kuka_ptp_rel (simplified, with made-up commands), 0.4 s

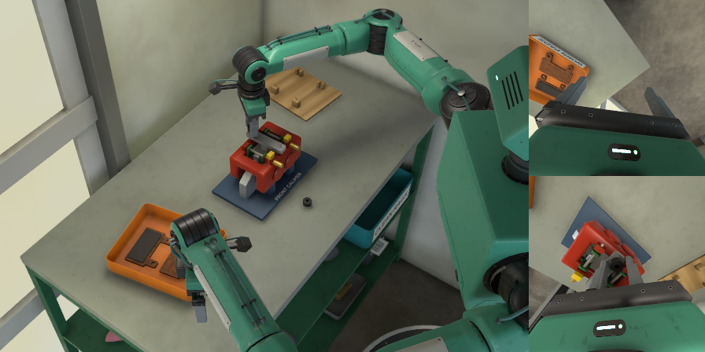R joints 64 72 -63 101 82 -94 -168, 544 -477 171, 0 0 -100, 25 -97 0, 33. L joints 82 18 -77 81 80 -98 61, 653 46 202, 0 0 -100, 0 100 0, 110. Torso joints 674. Base. Camera 545 810 1415, -2 -67 -74, -100 3 0

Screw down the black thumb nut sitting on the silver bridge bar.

R: PTP_REL {A1 0.06, A2 -0.04, A3 0.03, A4 -0.07, A5 0.07, A6 -0.14, A7 0.17}
R: GRIP(0.0)
